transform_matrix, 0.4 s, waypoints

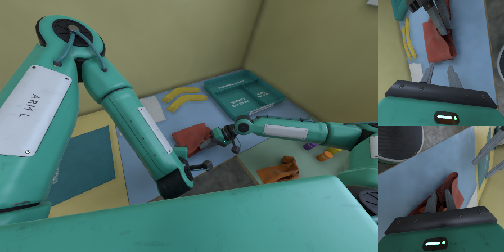R 412 -124 39, -3 74 -67, -2 67 74, 22. L 364 -17 101, 70 -13 -70, -69 13 -71, 36. Base. Head -8 52. Camera 129 -12 586, 61 -8 -79, -14 -99 0
right matrix: -0.999 -0.021 -0.030 0.412 -0.036 0.674 0.737 -0.124 0.005 0.738 -0.675 0.039; gripper: 0.022
left matrix: -0.188 -0.690 0.699 0.364 -0.982 0.134 -0.133 -0.017 -0.002 -0.712 -0.703 0.101; gripper: 0.036
base: 0.000 0.000 0.000
head: -0.138 0.907

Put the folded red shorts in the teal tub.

right matrix: -0.998 -0.050 -0.039 0.410 -0.062 0.686 0.725 -0.154 -0.010 0.726 -0.688 0.063; gripper: 0.032
left matrix: -0.179 -0.731 0.659 0.362 -0.984 0.128 -0.126 -0.007 0.008 -0.671 -0.742 0.110
